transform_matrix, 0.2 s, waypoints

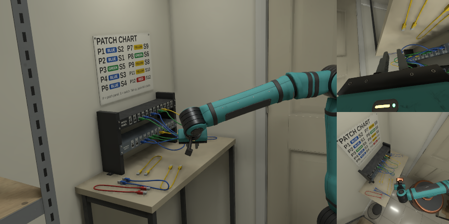R 586 260 131, 44 -59 -67, 81 59 1, 23. Camera -175 1374 599, 60 -76 -23, -79 -61 -6
matrix: -0.394 0.808 0.438 0.586 0.548 0.589 -0.594 0.260 -0.738 0.006 -0.675 0.131; gripper: 0.023

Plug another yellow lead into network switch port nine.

matrix: -0.303 0.882 0.362 0.661 0.563 0.472 -0.678 0.270 -0.769 -0.002 -0.639 0.101
